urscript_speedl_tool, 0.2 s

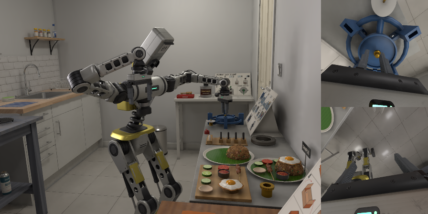R -100 209 1261, 0 100 0, -65 0 -76, 110. L 445 432 1944, 1 100 0, -42 1 91, 30. Base. Camera 534, -1 19 98, 100 4 0

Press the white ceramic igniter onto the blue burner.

speedl(in_tool([0.000, 0.000, 0.000, 0.00, 0.00, 0.00]), a=5) # right
rq_move(0) # right
speedl(in_tool([0.188, -0.158, -0.049, 0.00, 0.00, -0.43]), a=5) # left
rq_move(184) # left
set_base([0.000, 0.000, 0.00])
